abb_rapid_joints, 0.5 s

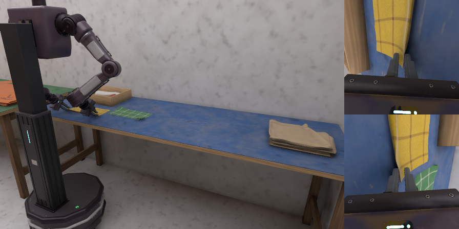R joints 13 42 -120 99 77 -37 -40, 215 -157 22, 71 9 -70, 70 1 72, 11. L joints 10 32 -118 94 82 -42 -47, 213 104 22, 72 -6 -70, -70 0 -72, 11. Torso joints 891. Base. Camera -945 -1266 576, 85 39 -35, 41 -91 0
T_ROB_R: MoveAbsJ [12.9,41.9,-120.4,98.6,77.4,-36.8,-40.1], vmax, fine, tool0;
T_ROB_R: g_MoveTo 11.3;
T_ROB_L: MoveAbsJ [10.1,31.9,-117.9,94.4,82.4,-41.8,-46.7], vmax, fine, tool0;
T_ROB_L: g_MoveTo 11.3;
Set_torso [890.9];
Set_base [0.0,0.0,0.0];

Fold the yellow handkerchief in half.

T_ROB_R: MoveAbsJ [9.3,42.7,-117.5,99.7,77.6,-35.2,-42.6], vmax, fine, tool0;
T_ROB_L: MoveAbsJ [6.7,32.8,-115.3,95.6,82.4,-39.6,-48.9], vmax, fine, tool0;
Set_base [0.0,-0.1,0.0];
